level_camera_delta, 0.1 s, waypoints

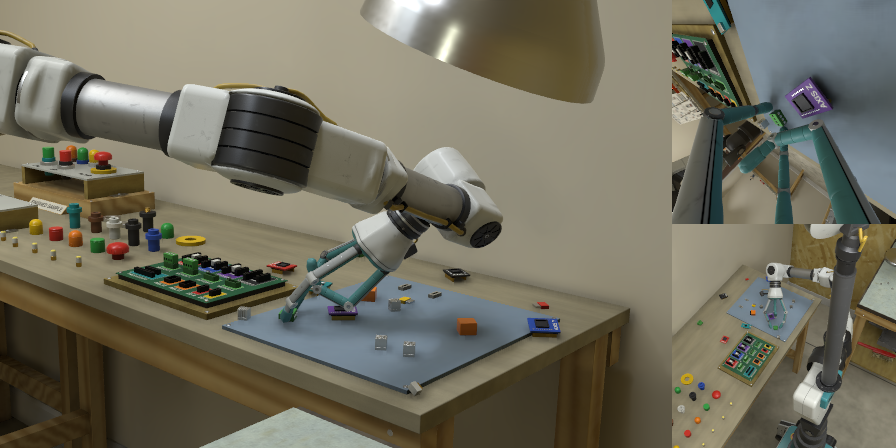R -48 413 1229, -70 71 12, 21 35 -91, 52, tips 0 -27 200, -38 -22 123, -23 13 200. Base. Camera 418, 0 22 98, 100 -2 0

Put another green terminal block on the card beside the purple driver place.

R500499500499501500476t500510499i500500500m508494499 B500500500
